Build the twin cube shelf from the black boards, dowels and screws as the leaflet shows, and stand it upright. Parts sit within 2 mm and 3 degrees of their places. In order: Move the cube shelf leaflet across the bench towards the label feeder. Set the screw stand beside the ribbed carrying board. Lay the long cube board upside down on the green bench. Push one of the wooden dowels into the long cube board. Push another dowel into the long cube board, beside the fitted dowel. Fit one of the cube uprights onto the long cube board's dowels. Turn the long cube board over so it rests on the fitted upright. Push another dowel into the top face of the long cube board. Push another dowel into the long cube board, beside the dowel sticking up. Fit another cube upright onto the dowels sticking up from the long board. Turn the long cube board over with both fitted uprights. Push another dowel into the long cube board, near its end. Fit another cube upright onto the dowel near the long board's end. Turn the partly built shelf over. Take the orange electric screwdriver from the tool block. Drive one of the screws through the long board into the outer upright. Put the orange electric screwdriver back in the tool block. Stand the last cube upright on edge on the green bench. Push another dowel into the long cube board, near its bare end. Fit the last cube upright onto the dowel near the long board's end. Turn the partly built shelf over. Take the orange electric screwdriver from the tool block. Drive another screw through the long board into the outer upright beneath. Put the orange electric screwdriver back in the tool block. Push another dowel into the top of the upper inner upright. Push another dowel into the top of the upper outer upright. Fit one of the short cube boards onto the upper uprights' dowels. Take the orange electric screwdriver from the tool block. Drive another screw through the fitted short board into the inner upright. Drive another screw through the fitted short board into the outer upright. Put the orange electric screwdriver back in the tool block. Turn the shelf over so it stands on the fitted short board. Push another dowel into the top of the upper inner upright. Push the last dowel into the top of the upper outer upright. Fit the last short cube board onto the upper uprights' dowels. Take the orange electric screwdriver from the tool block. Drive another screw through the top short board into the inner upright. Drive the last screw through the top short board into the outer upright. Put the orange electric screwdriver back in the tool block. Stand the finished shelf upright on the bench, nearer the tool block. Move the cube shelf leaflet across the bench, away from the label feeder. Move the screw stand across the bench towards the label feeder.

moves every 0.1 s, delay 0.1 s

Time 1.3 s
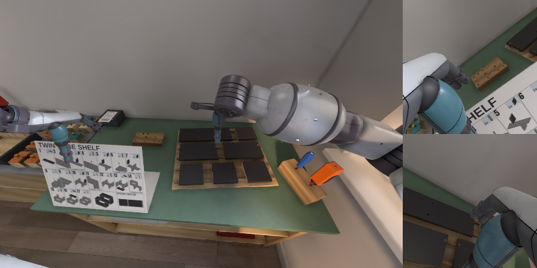C545 R517601356500600500517500599119t521486652i530630654m506630655e622566295 L390593331499600500483500401119t521514652i530370654m506370654e338600221

hold
R500498500e498505499 L500501500
R500494500e495514497
R500490500e492518495 L500501500e502496496
R500487500501500500500e490516494 L500502500e503494494
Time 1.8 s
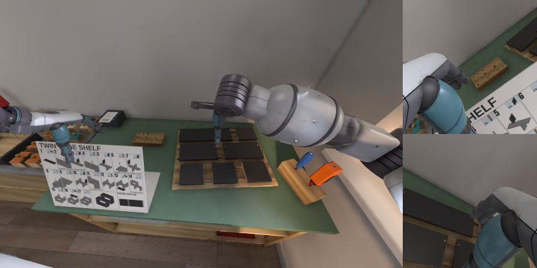C545 R517600356500600500517500599119t521486652i530630654m506630655e621570296 L390595332500600501483500401119t521514652i530370654m506370654e339601222

R500483500e489510492 Le505492492
R500481500e489504491 Le506491490
R500479500e489499489 Le507490490
R499480500e488497488 Le507489489
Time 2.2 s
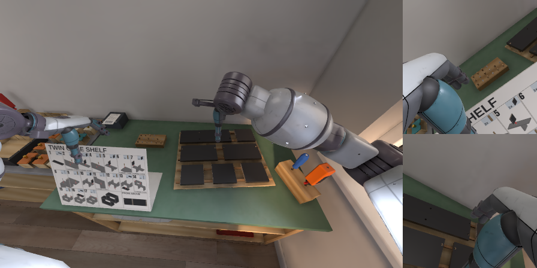C545 R518600361500600501517499599119t521486652i530630654m506630655e617583296 L391604337500600500483500401119t521514652i530370654m506370654e342606222

R500478500e488495487 Le507488490
R500480500e488494486 Le507489490
R500483499e488496486 L501501499e506491491
R500485499e488498487 L501499499e505492493
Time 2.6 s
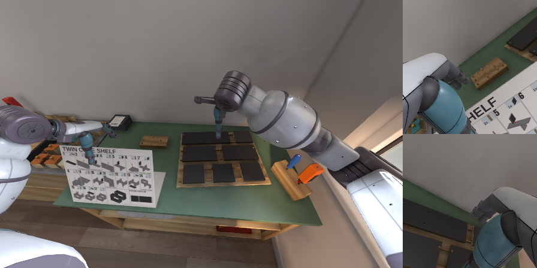C545 R519602367500600501517499599119t521486652i530630654m506630655e614591299 L392614343500600500483500401119t521514652i530370654m506370654e345612226

R500490499e488502487 L500499500e504494495
R500494500e487506489 Le503495496
Re487511491 L500498500
R500503500499500500500e488515494 L500499500
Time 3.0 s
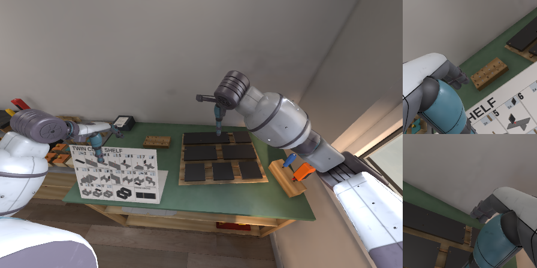C545 R520605374500600501517499599119t521486652i530630654m506630655e609599299 L393621350499600500483500401119t521514652i530370654m506370654e348616230

Re492511498
R500500500
hold
L500499500
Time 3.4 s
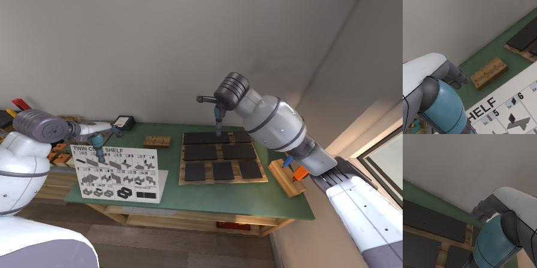C545 R520606374499600500517500599119t521486652i530630654m506630655e607603298 L393621350499600500483500401119t521514652i530370654m506370654e348616229

Lt500499500i500501500m500502500
Lt500496501i500505501m500505500
L500501500499499500500i500505501
L500502499497498500500t500494501i500507501m500505500
L500503499496498500500t500493501i500505500m500505500
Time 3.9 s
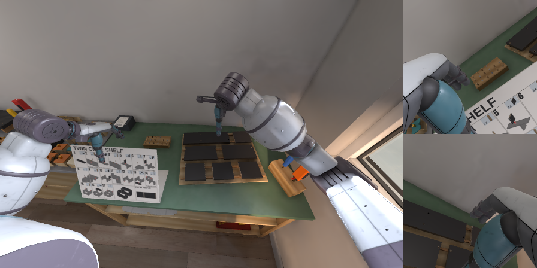C545 R520606374500600500517500599119t521486652i530630654m506630655e607602298 L393621350499600500484500401116t522511653i530375655m506374654e348616230

L500504499495498501500t500494500i500504500m500505500
L500505498494497501500t500495500i500504500m500505500
L499505498494497501500t500496500i500504500m500505500
L500505498494497500500t500495500i500504500m500505500
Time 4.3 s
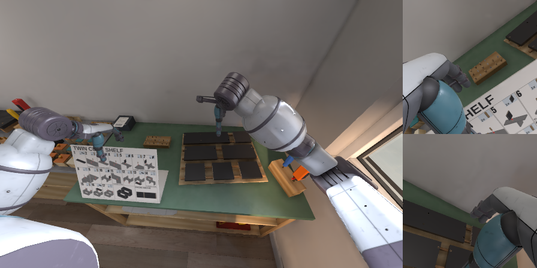C545 R520606374500600500517500599119t521486652i530630654m506630655e607602298 L393623349499600493487493401102t522503653i530381655m506380654e346613232

L500505498494497500500t500495500i500504500m500505500
L500505498495497500500t500496500i500504500m500505500
L499504499496498501500t500496500i500504500m500505500
L500502499497498501500t500496500i500504500m500505500
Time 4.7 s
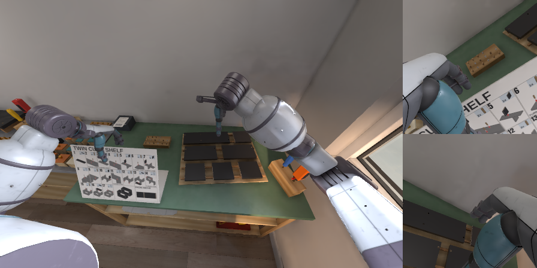C545 R520606374500600500517500599119t521486652i530630654m506630655e607602298 L393625347499599485491485402091t522497653i530386655m506386654e345611235

L500501499498499500500t500496500i500504500m500505500
Lt500496500i500504500m500505500
L500500500t500496500i500504500m500505500
Lt500496500i500504500m500505500
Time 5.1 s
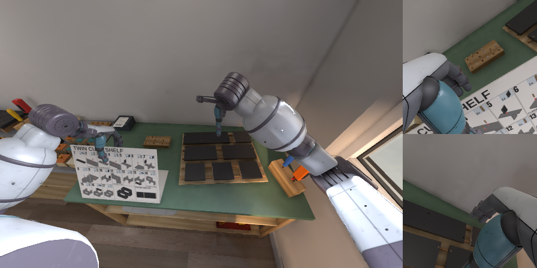C545 R520606374500600500517500599119t521486652i530630654m506630655e607602298 L393626347499598481493481402081t522493653i530391655m506392654e344610236

Lt500496500i500504500m500505500
Lt500496500i500504500m500505500
Lt500496500i500504500m500505500
Lt500496500i500504500m500505500
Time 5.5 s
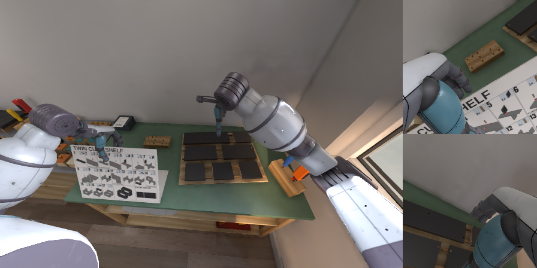C545 R520606374500600500517500599119t521486652i530630654m506630655e607602298 L393626347499598482493481402071t522489653i530396655m506398654e344610236

Lt500496500i500505500m500505500
Lt500496500i500505500m500505500
Lt500496500i500505500m500505500
Lt500496500i500505500m500505500
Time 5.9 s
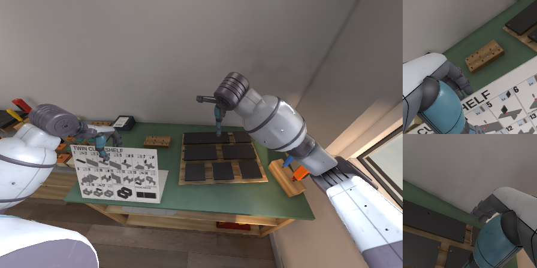C545 R520606374500600500517500599119t521486652i530630654m506630655e607602298 L393626347499598482493482402061t522484653i529402655m506404654e344610236

Lt499496500i500505500m500505500
Lt499496500i500505500m500505500
Lt500496500i500506500m500505500
Lt500495500i500506500m500505500
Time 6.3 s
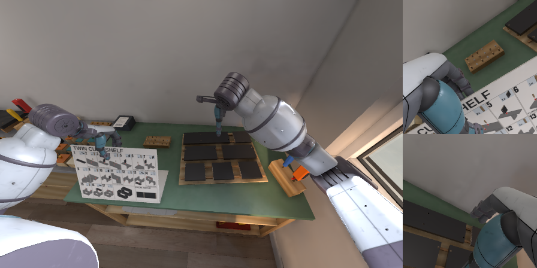C545 R520606374500600500517500599119t521486652i530630654m506630655e607602298 L393626347499598482493482402050t521479653i529408655m506410654e344610236

Lt500495500i500506500m500505500
Lt500495500i500506500m500505500
Lt500495500i500506500m500505500
Lt500495500i500506500m500505500
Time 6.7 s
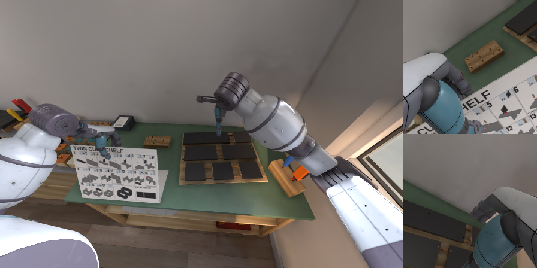C545 R520606374500600500517500599119t521486652i530630654m506630655e607602298 L393626347499598482493482402038t521474653i529415655m506416654e344610236

Lt500495500i500506500m500505500
Lt500495500i500506500m500505500
Lt500495500i500506500m500505500
Lt500494500i500506500m500505500
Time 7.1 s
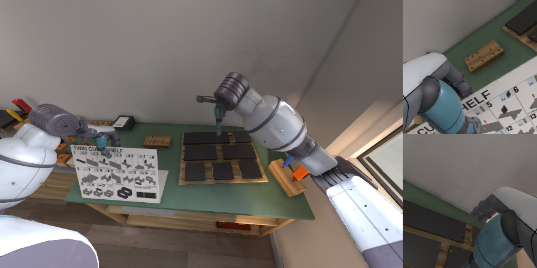C545 R520606374500600500517500599119t521486652i530630654m506630655e607602298 L393626347499598482493482402024t522468653i529423655m506423655e344610236

Lt500494500i500506500m500505500
Lt500494500i500502500m500505500
Lt500494500m500505500
Lt500494500m500501500
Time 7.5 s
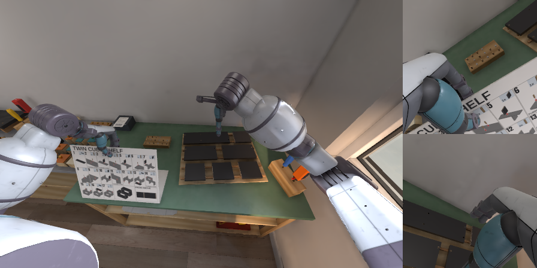C545 R520606374500600500517500599119t521486652i530630654m506630655e607602298 L393626347499598482493482402013t522462654i529428655m506428655e344610236

Lt500494500
Lt500494500
Lt499494499
L500500499t499494499
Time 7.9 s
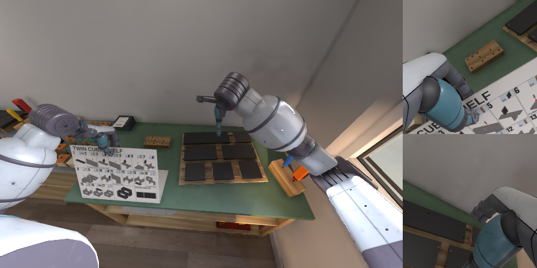C545 R520606374500600500517500599119t521486652i530630654m506630655e607602298 L393626347499598482493482402005t522454654i529428655m506428655e344610236

L500498496t500497499i500504499m500503499
L499496492t501488496i500511497m500506498
L499494487t503477490i500518493m500510495
L499492482t504469485i500521490m500512494
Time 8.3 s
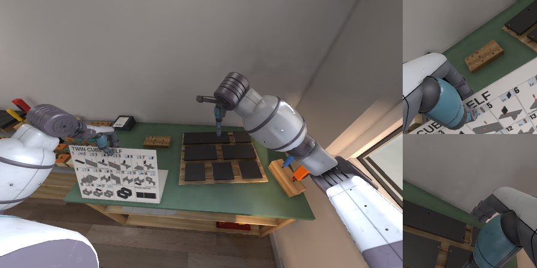C545 R520606374500600500517500599119t521486652i530630654m506630655e607602298 L393625345499598482493482402000t521450653i529430655m506430655e344610235

L499490478
L498489475t504470486i498520491
L498489474m501511495
R500500500 L498489475
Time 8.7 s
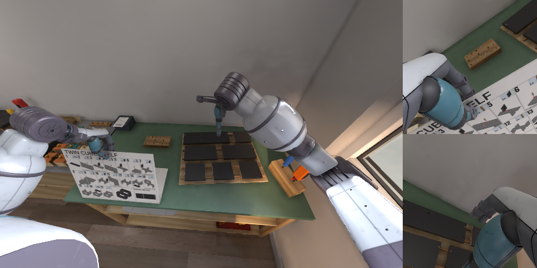C545 R520606374499600500517500599119t521486652i530630654m506630655e607602298 L393621337499598482493482402000t522448652i531431654m505431654e345612228

L499487477
L499484481
L499478486e494491500
L499471491e483475504
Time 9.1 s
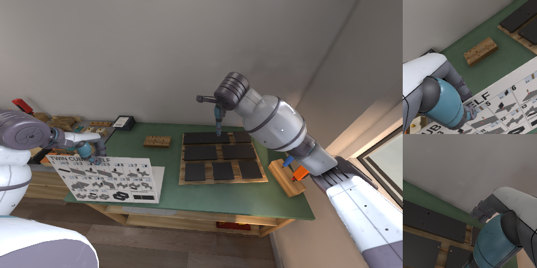C545 R520606374499600500517500599119t521486652i530630654m506630655e607602298 L392616327499598482493482402000t520448652i527431654m506432654e347614222

L499465496e479468511
L499462500e479466515
L500462501499500500500e478462514
L500464500e481465514
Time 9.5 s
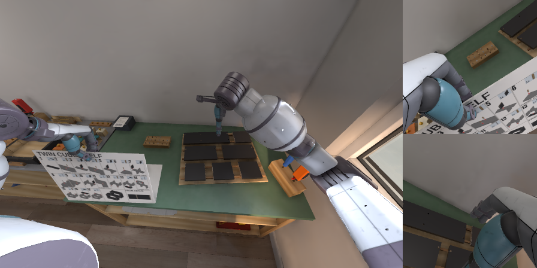C545 R520605374500600500517500599119t521486652i530630654m506630655e607602298 L392603325499598482493482402000t520448652i527431654m506432654e340604225

L500467500
L500474500
L500481501
L500489500
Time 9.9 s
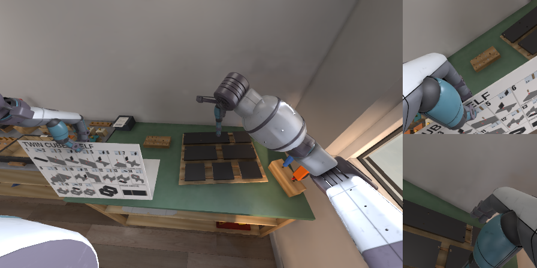C545 R520606374500600500517500599119t521486652i530630654m506630655e607602298 L392590325499598482493482402000t520448652i527431654m506432654e335593230

hold
hold
hold
hold
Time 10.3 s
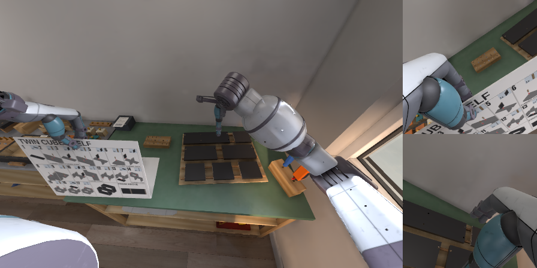C545 R520606374500600500517500599119t521486652i530630654m506630655e607602298 L392588325499598481493481402000t520448652i527431654m506432654e334592232

Lt504470485i502521491 B499503501
B498507501
B497511502
B495515503
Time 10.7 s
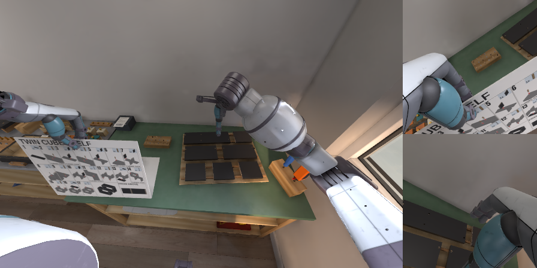C545 R520606374499600500517500599119t521486652i530630654m506630655e606602298 L392587325499598481493481402000t520448652i527431654m506431654e333592232

B494519504
B493522504
B492525504
B491528505
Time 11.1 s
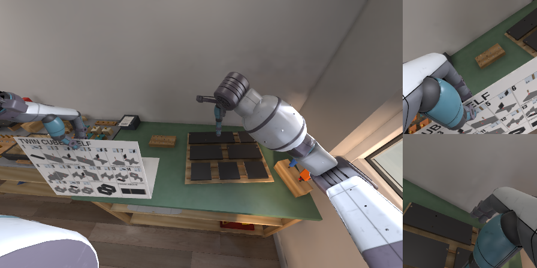C545 R520606374500600500517500599119t521486652i530630654m506630655e605602298 L392588325499598481493481402000t520448652i527431654m506432654e332592231

B490531506
B489533507
B489535507
B488537507
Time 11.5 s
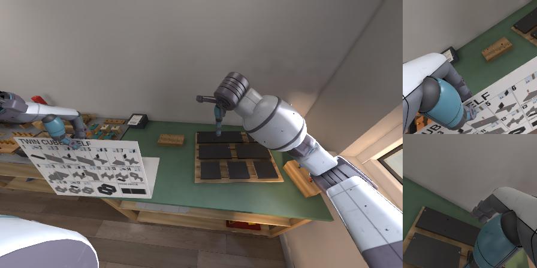C545 R520606374500600500517500599119t521486652i530630654m506630655e605602298 L392588325499598481493481402000t520448652i527431654m506432654e332592231

B488539507
B487540507
B487540507
B487541508
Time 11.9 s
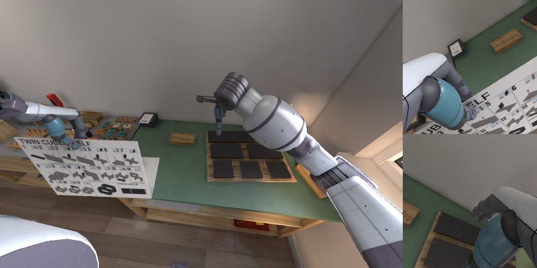C545 R520606374500600500517500599119t521486652i530630654m506630655e605602298 L392588325499598481493481402000t520448652i527431654m506432654e332592231

B487541508
B487541508
B487539507
B488538507
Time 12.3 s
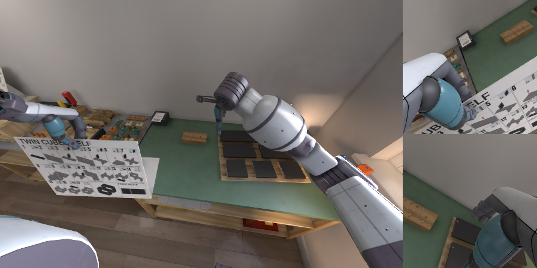C545 R520606374500600500517500599119t521486652i530630654m506630655e605602298 L392588325499598481493481402000t520448652i527431654m506432654e332592231

B488537507
B489535507
B490533506
Lt503470486 B491530506
